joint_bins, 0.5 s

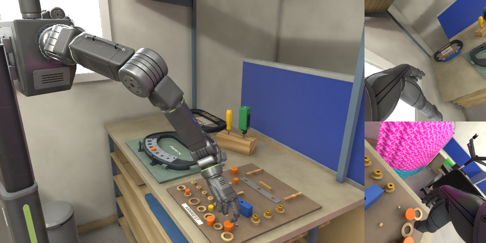R joints 59 77 -117 75 47 -48 133, 304 -649 76, 0 0 -100, -12 -99 0, 43, tips 12 12 105, 20 67 105, 5 67 105, -9 34 56, -18 32 50. L joints -67 79 94 128 86 -81 27, 383 400 489, 1 0 -100, -100 0 -1, 81, tips 13 10 103, 18 -89 104, 3 -90 105, -11 -90 102, -24 -88 86. Torso joints 892. Base. Camera -247 -1087 609, 62 71 -33, 74 -67 -2

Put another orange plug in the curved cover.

110 103 128 95 138 144 131 135 128 128 128 128 128 128 128 128 128 128 128 128 128 128 128 128 128 128 128 128 128 128 255 128 128 128 128 128 128 128 128 128 128 128 128 128 128 128 128 128 128 128
